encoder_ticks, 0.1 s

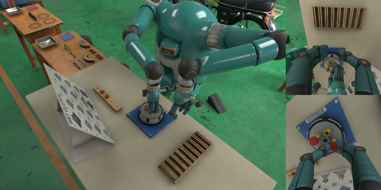R joints 107 -2 -69 52 84 -92 11, 440 196 107, 0 -1 -100, 44 90 -1, 10, tips 0 -15 146, 12 12 146, -12 13 146. L joints 137 89 -123 110 -68 77 36, 427 347 204, -1 1 -100, 100 -1 -1, 27, tips 0 23 145, 12 -22 146, -12 -22 146. Torso joints 460. Base. Camera 882 630 848, -46 -52 -72, -76 65 1
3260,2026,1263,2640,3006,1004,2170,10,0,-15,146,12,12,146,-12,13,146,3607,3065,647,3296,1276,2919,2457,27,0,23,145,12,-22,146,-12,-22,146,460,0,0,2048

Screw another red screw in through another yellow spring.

3252,2020,1283,2634,2987,992,2507,0,0,7,135,12,-2,140,-12,-4,139,3607,3066,647,3297,1276,2919,2457,28,0,24,145,12,-22,146,-12,-21,146,460,0,0,2048
